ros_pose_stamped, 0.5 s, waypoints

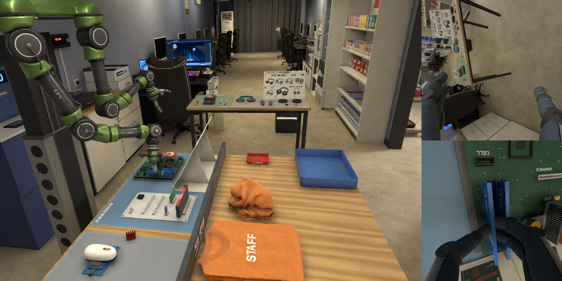R 383 117 873, 2 30 -95, -1 95 30, 0, tips 0 -7 144, 12 9 145, -12 9 146. L 264 635 1122, 32 71 -62, -25 -57 -78, 126, tips 0 75 145, 12 -74 147, -12 -74 147. Base. Camera 939 -1167 1624, -18 90 -39, 98 18 -5
right_pose: {position: {x: 0.3830, y: 0.1167, z: 0.8729}, orientation: {x: -0.003, y: 0.988, z: 0.154, w: 0.012}}
right_gripper: {position: 0.0000}
right_thumb: {thumb_x: 0.0000, thumb_y: -0.0075, thumb_z: 0.1436}
right_index: {index_x: 0.0115, index_y: 0.0089, index_z: 0.1454}
right_middle: {middle_x: -0.0115, middle_y: 0.0087, middle_z: 0.1461}
left_pose: {position: {x: 0.2645, y: 0.6353, z: 1.1220}, orientation: {x: -0.880, y: 0.190, z: -0.093, w: 0.426}}
left_gripper: {position: 0.1261}
left_thumb: {thumb_x: 0.0000, thumb_y: 0.0752, thumb_z: 0.1454}
left_index: {index_x: 0.0115, index_y: -0.0741, index_z: 0.1465}
left_middle: {middle_x: -0.0115, middle_y: -0.0741, middle_z: 0.1465}
base: {forward: 0.0000, left: 0.0000, turn_left: 0.000}

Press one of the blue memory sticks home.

right_pose: {position: {x: 0.3833, y: 0.1169, z: 0.8713}, orientation: {x: -0.003, y: 0.988, z: 0.152, w: 0.011}}
right_gripper: {position: 0.0069}
right_thumb: {thumb_x: 0.0000, thumb_y: -0.0116, thumb_z: 0.1441}
right_index: {index_x: 0.0115, index_y: 0.0131, index_z: 0.1456}
right_middle: {middle_x: -0.0115, middle_y: 0.0125, middle_z: 0.1463}
left_pose: {position: {x: 0.2648, y: 0.6357, z: 1.1220}, orientation: {x: -0.880, y: 0.190, z: -0.093, w: 0.426}}
base: {forward: 0.0002, left: -0.0001, turn_left: 0.000}
